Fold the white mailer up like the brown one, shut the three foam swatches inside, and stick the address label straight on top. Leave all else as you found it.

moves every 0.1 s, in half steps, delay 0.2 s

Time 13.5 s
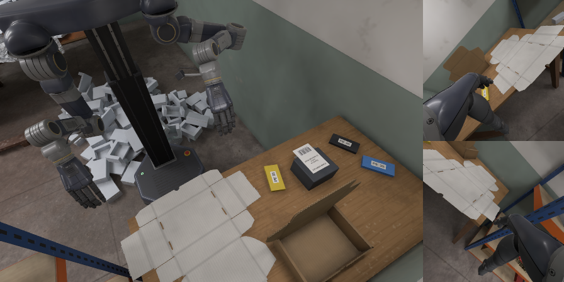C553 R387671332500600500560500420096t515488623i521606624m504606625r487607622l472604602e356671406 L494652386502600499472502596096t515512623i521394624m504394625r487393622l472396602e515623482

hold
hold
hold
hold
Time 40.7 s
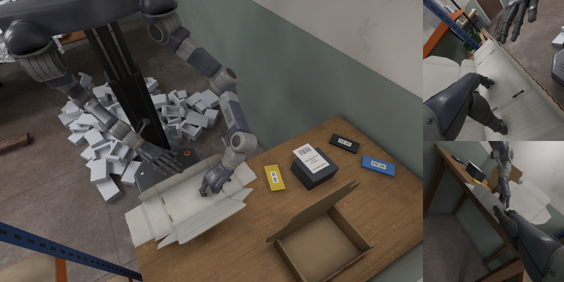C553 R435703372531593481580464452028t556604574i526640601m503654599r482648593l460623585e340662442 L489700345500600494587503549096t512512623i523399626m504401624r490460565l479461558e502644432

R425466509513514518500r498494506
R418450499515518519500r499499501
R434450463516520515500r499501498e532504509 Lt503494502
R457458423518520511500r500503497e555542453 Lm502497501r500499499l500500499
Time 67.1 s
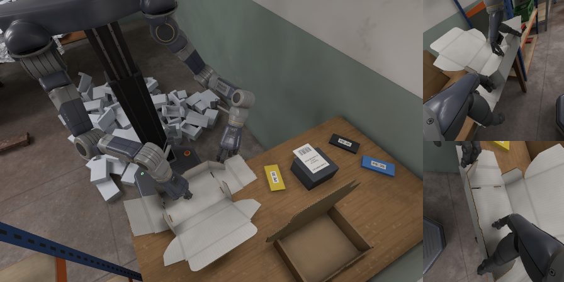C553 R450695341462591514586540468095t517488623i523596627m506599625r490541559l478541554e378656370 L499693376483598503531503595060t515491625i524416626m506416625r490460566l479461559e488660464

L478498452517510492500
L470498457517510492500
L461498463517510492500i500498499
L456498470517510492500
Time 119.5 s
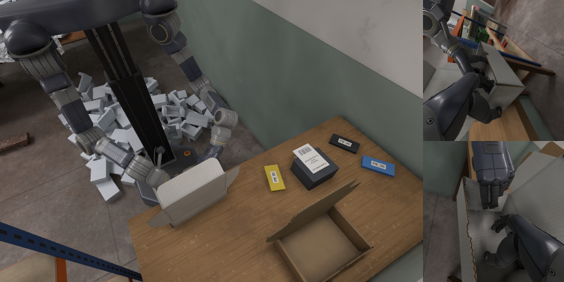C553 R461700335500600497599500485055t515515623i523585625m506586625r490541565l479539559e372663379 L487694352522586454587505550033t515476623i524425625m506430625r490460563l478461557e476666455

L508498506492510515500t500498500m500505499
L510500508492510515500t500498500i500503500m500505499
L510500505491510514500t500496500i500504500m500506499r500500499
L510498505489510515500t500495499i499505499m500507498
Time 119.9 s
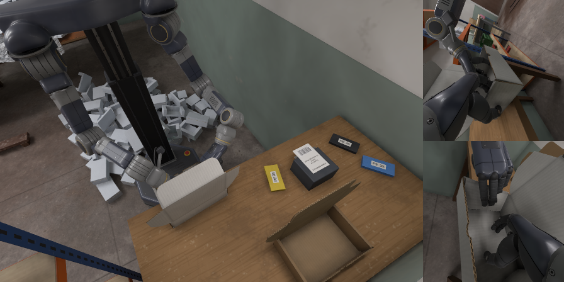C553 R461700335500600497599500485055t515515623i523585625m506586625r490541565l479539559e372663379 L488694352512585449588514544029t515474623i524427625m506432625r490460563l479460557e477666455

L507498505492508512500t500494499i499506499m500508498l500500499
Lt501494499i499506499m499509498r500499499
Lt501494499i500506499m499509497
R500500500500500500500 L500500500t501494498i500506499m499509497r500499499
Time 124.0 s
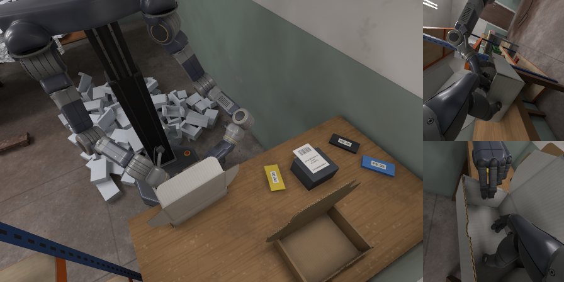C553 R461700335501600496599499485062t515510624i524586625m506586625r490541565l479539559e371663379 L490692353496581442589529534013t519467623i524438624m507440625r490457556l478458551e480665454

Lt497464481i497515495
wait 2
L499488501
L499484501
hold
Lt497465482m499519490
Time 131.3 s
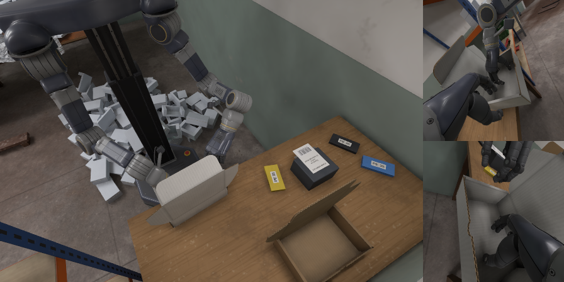C553 R461700335499600496599500485061t515510624i524586625m506586625r490541565l479539559e372663379 L491677359494598482559518579044t515483624i524424625m506423626r490460565l478460558e485662450

L515484519510450534500
L515484519512450535500
L515484519512452535500
L518484514508452536500
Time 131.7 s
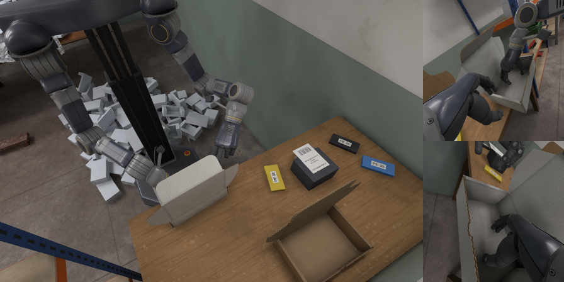C553 R461700335499600496599500485061t515510624i524586625m506586625r490541565l479539559e372663379 L494673364474595483520522595044t515483624i524424625m506423626r490460566l478460559e479665454

L525486504502450536500
L539490481495452537500
L555490456488454535500
L567492434481456533500
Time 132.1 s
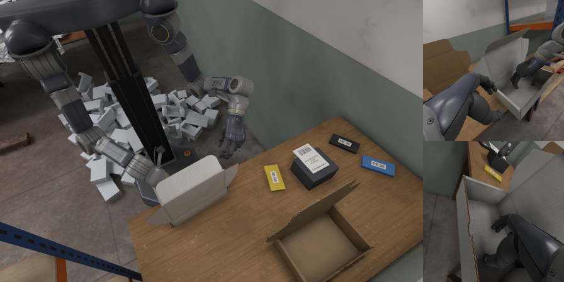C553 R461700335499600496599500485061t515510624i524586625m506586625r490541565l479539559e372663379 L498669366457587475478516596044t515483624i524424625m506423626r490459566l478460559e474667456

L572494424474456531500
L573496420475458528500
L566496421477462526500
L550498430487476515500e531484475
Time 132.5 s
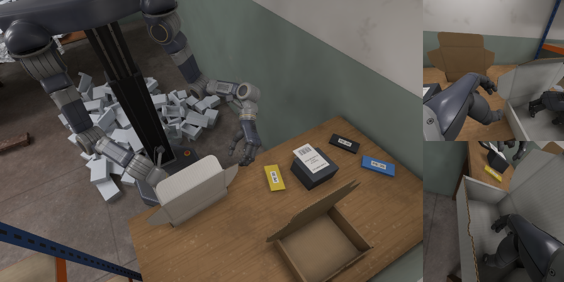C553 R461700335499600496599500485061t515510624i524586625m506586625r490541565l479539559e372663379 L512667353449569449443518581044t515483624i524424625m506423626r490459567l478460559e475667453

L532500446494490505500
L516500470
L503500489
hold
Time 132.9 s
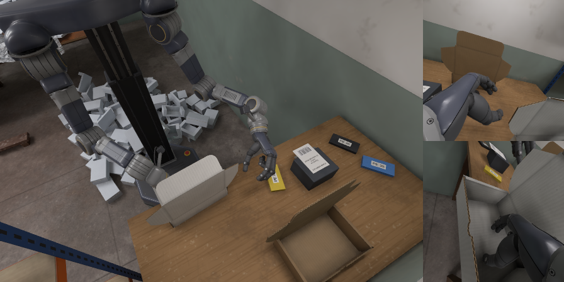C553 R461700335499600496599500485061t515510624i524586625m506586625r490541565l479539559e372663379 L524666338451556433428517567044t515483624i524424625m506423626r490459567l478460559e481663447

hold
L481504485
L466508474
L456510481
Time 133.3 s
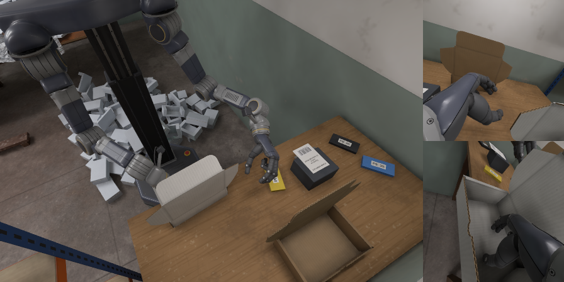C553 R461700336499600496599500485061t515510624i523586625m506586625r490541565l479539559e372663379 L524666337452556433427517567044t515483624i524424625m506423626r490459567l478460559e482663446

L455508498
L458504516
L462498526
L459498523
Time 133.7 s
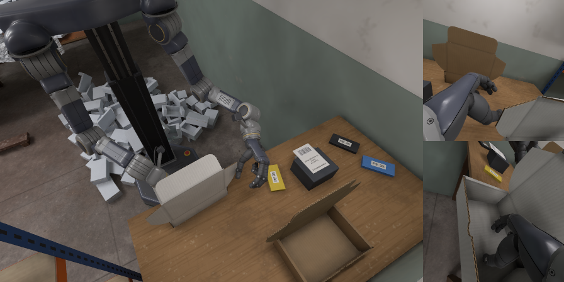C553 R461700335499600496599500485061t515510624i524586625m506586625r490541565l479539559e372663379 L515668334452556433428517567044t515482624i524424625m506423626r490459567l478460559e478665447

L454498515t501501500
L450498502
L448500490t502503500
L449500482
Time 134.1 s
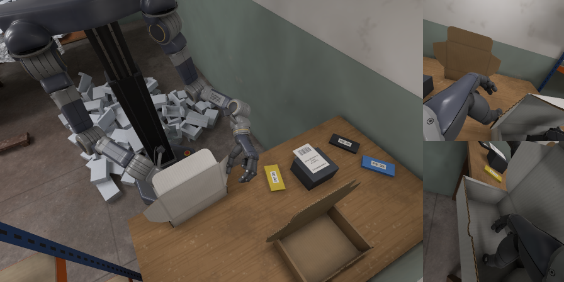C553 R461700335499600496599500485061t515510624i523586625m506586625r490541565l479539559e372663379 L507667339452556432427518566042t514481624i524424625m506423626r490459567l478460559e470668451

L446502473t504507501
L446504468t506510502
L452506468t509513502
L463506477t510515502
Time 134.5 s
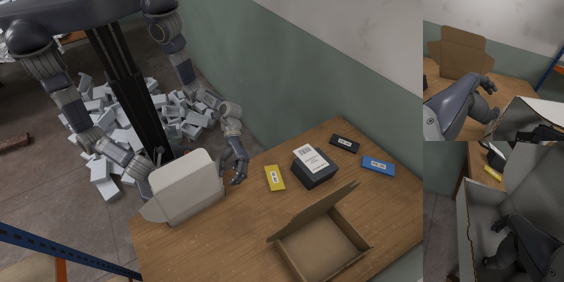C553 R461700335500600496599500485067t513503624i522582624m506586625r490541565l479539559e371664379 L499667336452556432427518566035t509474622i524424625m506423626r490459567l478460559e467669451

Lt511516502
Lt511517502
Lt511516501
Lt511516501
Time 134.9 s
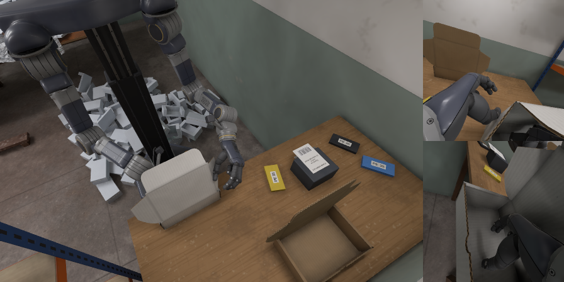C553 R460700335500600496599499485069t512500624i523581624m506586625r490541565l479539559e371664380 L496667333452556433428518567039t512478624i524424625m506423626r490459567l478460559e467669450

hold
hold
Ri501505501
Rt503509501i501504501l500500499
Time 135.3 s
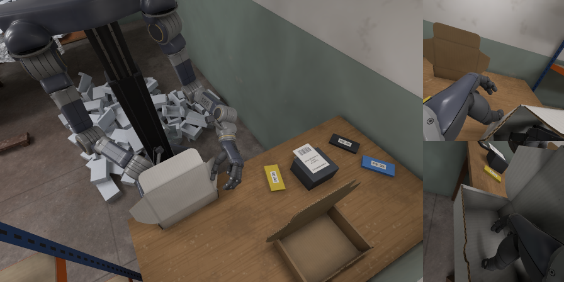C553 R460700335500600496599499485069t512500624i523582624m506586625r490541565l479539559e371664380 L495667333452556433428518567045t517484625i524424625m506423626r490459567l478460559e467669450

Rr500500499 L490502495t505510499
R496526504 L504502483
R496522504r500500498l500500499 L520504474t504509499
R497520506m500499500 L539504478t502506500
R500518506t502510500l500500499 L557502489t499501500e540486488
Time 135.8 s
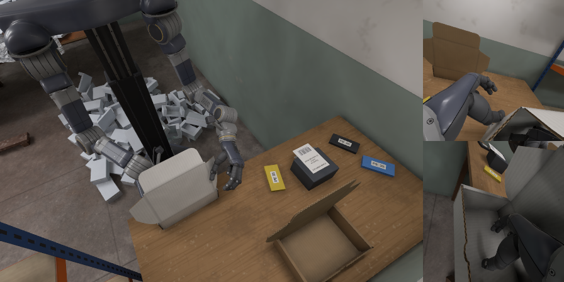C553 R460700335501600496599499485069t513500624i523582625m506586625r490541564l479539558e371664380 L496667331451556433428518567049t519488625i524424625m506423626r490459567l478460559e468669449

R510518505r500500499l500501499 L576496507t497498500
R521518505500502503500t502508500 L587494521500500500500t495492500
R529518506t502506500 L589492530500504500500t495491500
R532518506501502501500t502504501 L586492530500508500500
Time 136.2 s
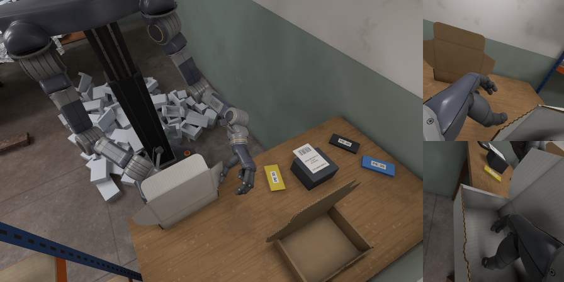C553 R461700335500600497599499485065t513504624i523581625m506586625r490541563l479540557e371664379 L507667329451556433428517567053t520492624i524424625m506423626r490459567l478460559e476666446

R531518504501504501500t501503501m500501501r500500501l501499501 L572492526500508500500
R529518506m500501500 L554494521500508500500
R529518506499502501500t502504500i501506500 L529496511
R529518506500502503500r500500501l500500501 L510498505
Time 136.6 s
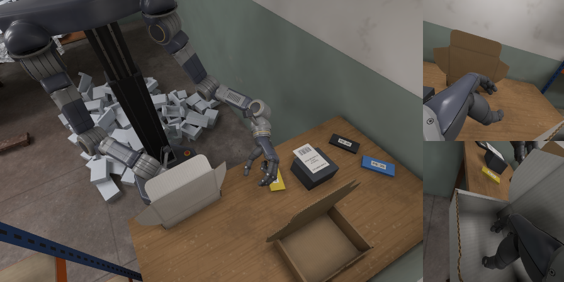C553 R468700335500600497598499482064t513504624i523580625m506586625r490541562l479540556e376661377 L525665335448556435431517570045t516484624i524424625m506423626r490459567l478460559e485661445

R527518506501502501500
R520518504501502501500i500504501
R503522503t502504501r500500501
R484524503
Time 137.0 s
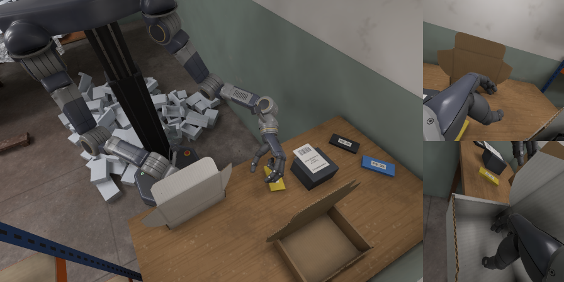C553 R474700336500600496598499481066t513503624i523583625m506586625r490541564l479539558e380659375 L529665337447556436433517572045t515483624i524424625m506423626r490459567l478460559e488660444

R481526503
hold
hold
Rl500500501
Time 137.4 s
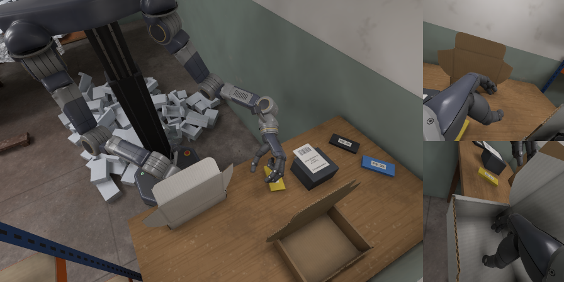C553 R475700336500600496598500480065t514507624i523588626m506586625r490541565l479539558e381659375 L529665337447556436432517572045t515483624i524424625m506423626r490459567l478460559e488660444

hold
L497500497
hold
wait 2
L472498493497496500500
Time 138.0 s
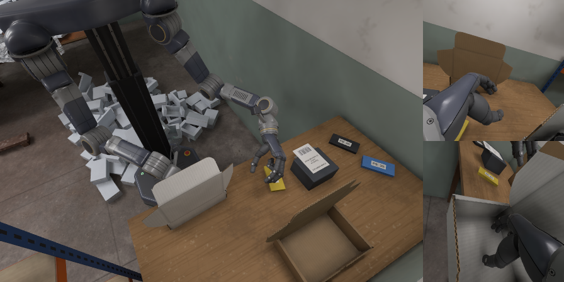C553 R474700336500600497598500480065t514508624i524588625m506586625r490541565l479539559e381659375 L529665337447556436432517572045t515483624i524424625m506423626r490459567l478460559e488660444

L447496486496492498500
L433504480496492498500
L434512481
L442512496
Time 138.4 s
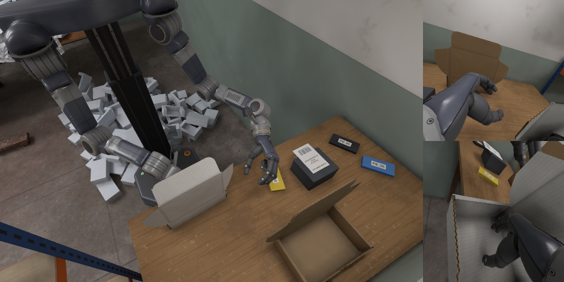C553 R474700336500600497598500480064t514508624i524588625m506586625r490541565l479539559e381659375 L522665335450555433430519569045t515483624i524424625m506423626r490459567l478460559e484662445

R490526504 L453504513
L455502519
L452502516500500500500
L450500505
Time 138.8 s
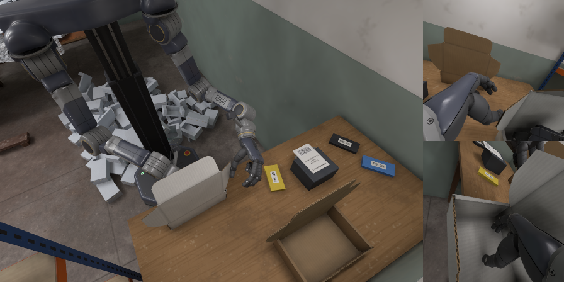C553 R474700336500600497598500480064t514508624i524588625m506586625r490541565l479539559e381659375 L510667335450554432429520568044t515483624i524424625m506423626r490459567l478460559e475666448

L448500493
L446502482
L447502475
L455502471t504505501
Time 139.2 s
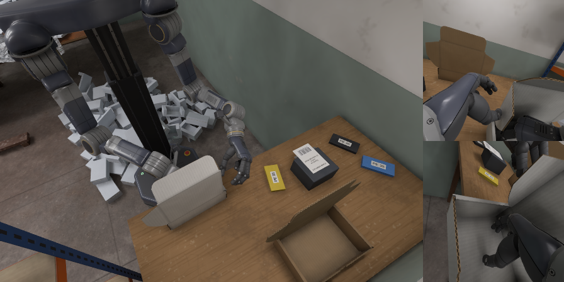C553 R474700336500600496598500480064t514508624i523588625m506586625r490541565l479539559e380659375 L501667336451554432429520567041t513480624i524424625m506423626r490459567l478460559e468669451

L465500473e507498496
L478500482
Lt503501500
hold
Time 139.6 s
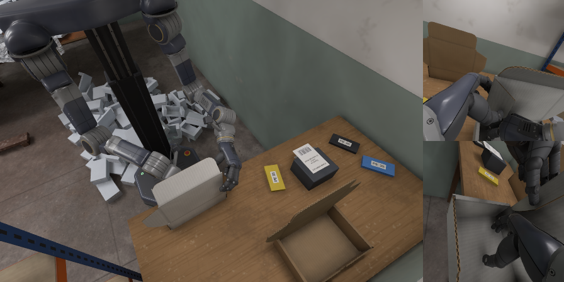C553 R474700336500600497598500480064t514508624i524588625m506586625r490541565l479539559e381659375 L492667331450554432429520568045t515484625i524424625m506423626r490459567l478460559e467669450

Lt502500500
Lt501500500i500504500m500505500
L497500497t500499500i500512500m500512500
Li500512500m500512500
Lt500499500i500512500m500513500
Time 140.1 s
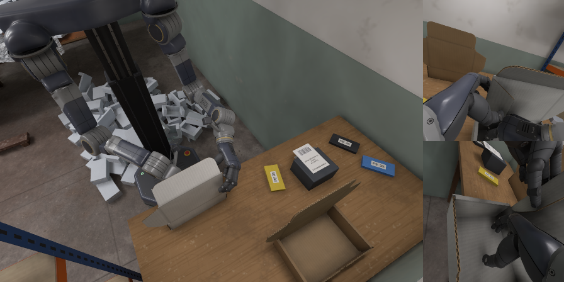C553 R474700336500600497598500480064t514508624i524588625m506586625r490541565l479539559e381659375 L492667331450554432429520568044t516485624i524426625m506426626r490459567l478460559e467669450

Lt500496500i499499500m500499499r500500499
Lt501491499i499498499m500498498r500500498l501500499
Lr500500497l501500498
Lt501490499i500503499m500503499r500500497
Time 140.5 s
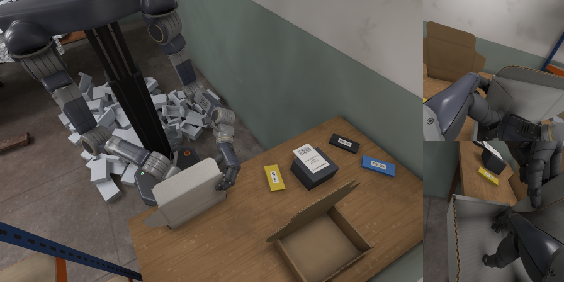C553 R474700336500600497598500480064t514508624i524588625m506586625r490541565l479539559e381659375 L492667330450554432429520568032t515484624i524436625m506436625r490459566l478460559e467669450

Lm500504500r500500497l500500498
Ll500500498
Lt500494499i500504500m500504500r500499498l500500498
L499500499t500493498i499505499m500504499r500499498l500499498
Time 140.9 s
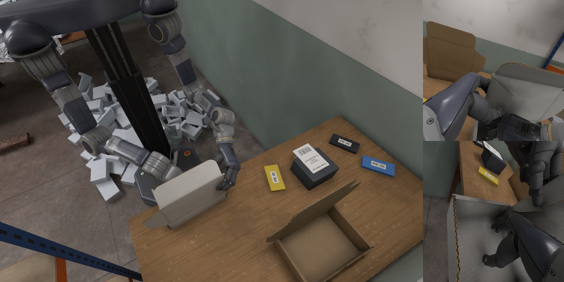C553 R474700336499600497598500480064t514508624i524589625m506586625r490541565l479539559e381659375 L492667330450554432429520568025t515476624i523436625m506437624r490459563l479460557e467669450

L497500497t501491498i499505499m500505499r500499497l500499498
Lt501491499i499505499m500505499l500499498
L497500497t501491499i500505499m500505499r499499497l500499498
L497500497t501491498i500506499m500506498l500499498
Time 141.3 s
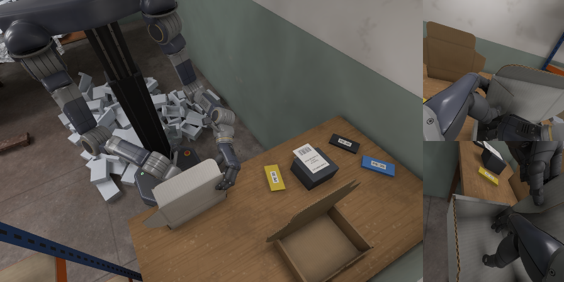C553 R474700336499600497598500480064t514508624i524589625m506586625r490541565l479539559e381659375 L492667330450554432429520568018t515473623i523440624m506440624r490458560l479459554e468669450

L497500497t501491498i500506499m500506498r499499498l500499498
L497500497t501492498m500506498r500499498
Lt501492498i499504499l500500499
Li499504499m499505499
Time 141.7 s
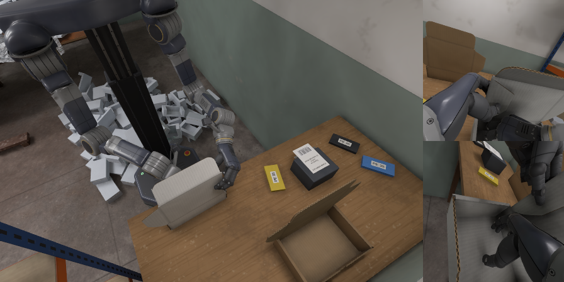C553 R474700336499600497598500480064t514508624i524589625m506586625r490541565l479539559e381659375 L492667330450554432429520568008t516468623i523444624m506444623r490458557l478458552e468669450

Lt500493498
Li500504499
Lt501493498m500505498
Lt501492498
hold
Lt500494499m500504499
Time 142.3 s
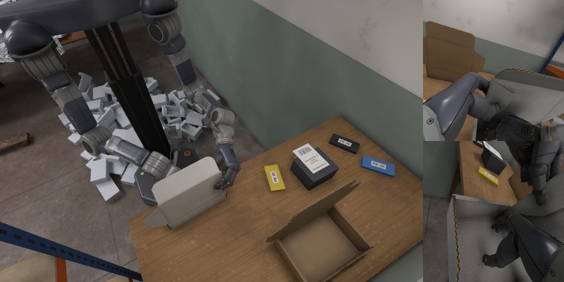C553 R474700336499600497598500480064t514508624i524589625m506586625r490541565l479539559e381659375 L492667330450554432429520568004t515466623i523447624m506447623r490457556l478458551e468669450

L503502506t500498500i500501500m500501500
L505504512t500501500i500499500m500499500
L511504515t500502500i500498500m500498500
L516502515t500503499i500497499m500497499
L522500515t500503500i500497500m499497499
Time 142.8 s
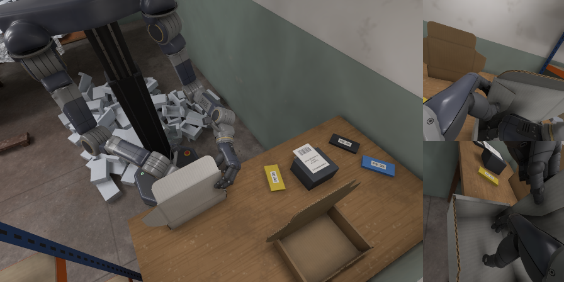C553 R474700336499600497598500480064t514509624i524589625m506586625r490541565l479539559e381659375 L492667331450554432429520568008t516468623i524445624m506444625r490457556l478458551e467669450

R490526504500500500500 L525498515t500513500i501484500m500484499r500502503l501502502
L528498516t500518501i501477501m499477500r500503504l500501502
L532498517t500519500i499481500m500483501r500502506l501502505
L538498525t500509500i499492500m500494501l500500504
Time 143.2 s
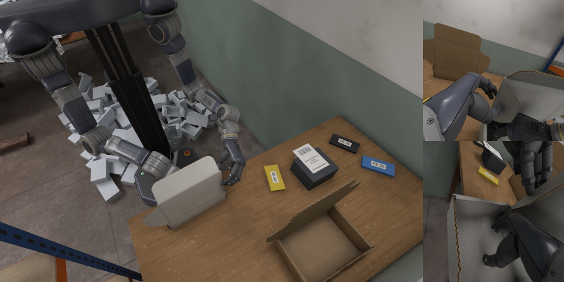C553 R474700336500600496598500480064t514509624i524589625m506586625r490541565l479539559e380659375 L498667335450554432429520568028t515477624i524435625m506434624r490458558l478459552e467669451

L541500536501502499500t500499500i499500500l500501503
L530500557505512490500t500494501r500500502l500500502
L512502576509522483500r500500502
L482506584515534475500r500500502l501500502
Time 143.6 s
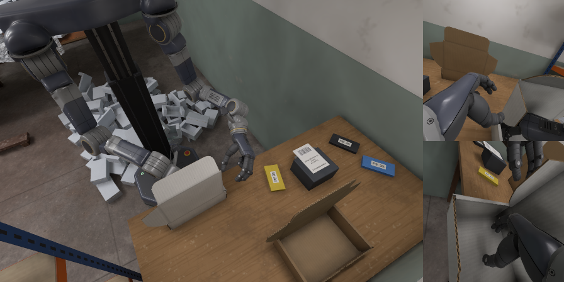C553 R474700336499600496598500480064t514509624i524589625m506586625r490541565l479539559e380659375 L506667342450555434430520569051t515488624i523422625m506423625r490460563l478460557e468669452

L455506581519544467500r500500502
L440506568520548463500r500500502
L431504549520548463500l500500501
L424498520519546464500
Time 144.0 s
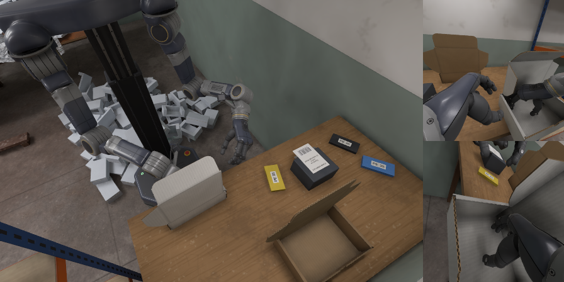C553 R474700336499600496598500480064t514509624i524589625m506586625r490541565l479539559e380659375 L499669362449575458460523589047t515484625i523422625m506423625r490460565l479461559e467669456

L422494498516544464500e530490494
L433494488511538468500e533490492
L447494489508528476500
L469496493503514489500
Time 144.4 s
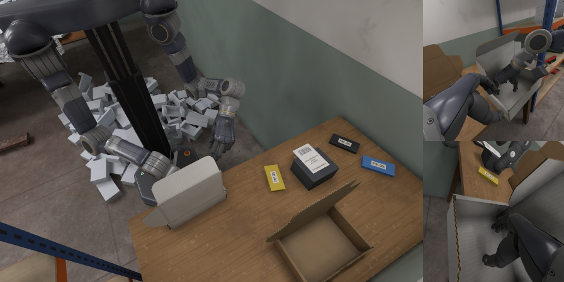C553 R474700336499600496598500480064t514509624i524589625m506586625r490541565l479539559e380659375 L486669365460589480492519598047t515484625i523422625m506423625r490460566l478461559e470669456

L489498497500504497500
hold
hold
hold
hold
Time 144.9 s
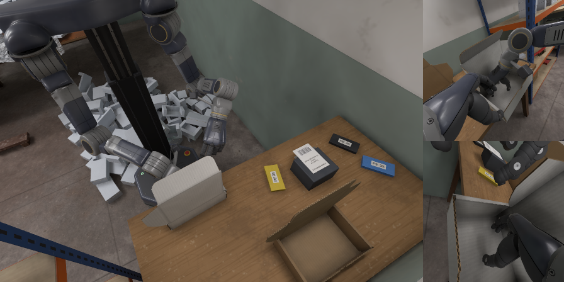C553 R474700336499600496598500480064t514509624i524589625m506586625r490541565l479539559e380659375 L481669364465593485503517599047t515484625i523422625m506423625r490460566l478461559e473668454

L500500500
hold
L500500500
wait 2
R487504504i500498500m500501500 Lt500508499i500492500m500491500
R483480505t501497500i500499500m500502500r500500501 Lt500509499i500490500m500490500
R474446507499498499500t501496500i500499500m500503500l500500501
R461416514500498497500 Lt500504500
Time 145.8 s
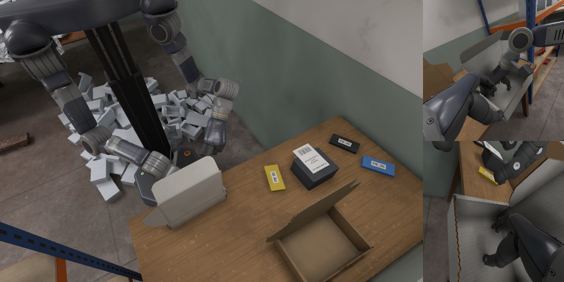C553 R473700336499600497598501480065t514509625i524590625m506586625r490541565l479539559e380659375 L481669364465593485503517599049t515486625i523421625m506421625r490460566l478461559e473668454

R438406513506502495500t500498500
R421408502510510491500i500501500
R405432481521524481500
R391458464531534475500 L496502496501502499500
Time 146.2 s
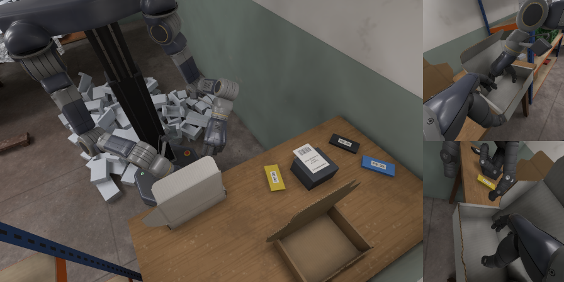C553 R463682338502600499598498479069t515505625i524589625m506589625r490541566l478539560e373662377 L481669364465593485503517599066t515494624i523413625m506413625r490460566l478461559e473668454

R385472453534540472500 L481506479503508489500
R386474452534542469500 L462510459505514479500
R393476451534542469500 L442518436506522468500
R408478446533542468500 L430526420508526461500
